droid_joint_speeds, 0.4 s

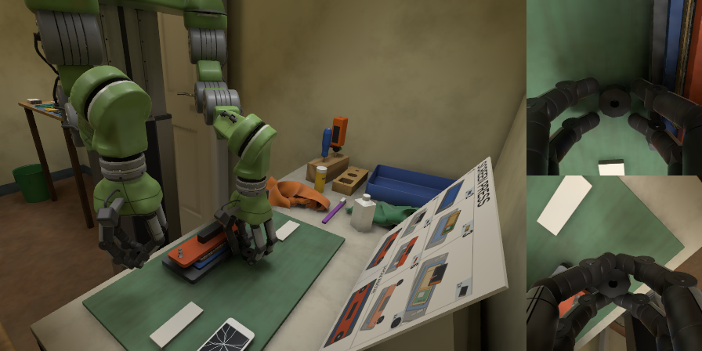R joints 14 -20 93 41 118 151 -123, 478 -294 109, 0 0 -100, -68 -74 0, 0, tips 20 -4 144, 18 7 146, -18 5 144, -18 -8 147. L joints -32 23 55 18 40 -119 70, 546 -88 32, 0 0 -100, -100 3 0, 28, tips 18 22 147, 18 -22 146, -18 -22 147, -18 22 146. Torso joints 658. Base. Camera 875 -461 430, -57 71 -40, 77 64 4

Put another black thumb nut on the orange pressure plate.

[0.00, 0.00, 0.00, 0.00, 0.00, 0.00, 0.00, 1.00, 0.000, 0.000, 0.000, 0.000, 0.000, 0.000, 0.000, 0.000, 0.000, 0.000, 0.000, 0.000, 0.00, 0.02, -0.05, 0.01, -0.02, 0.03, -0.10, 0.88, 0.000, -0.018, 0.000, 0.000, 0.017, 0.001, 0.000, 0.019, 0.001, 0.000, -0.017, 0.001, 0.000, 0.000, 0.000, 0.000]
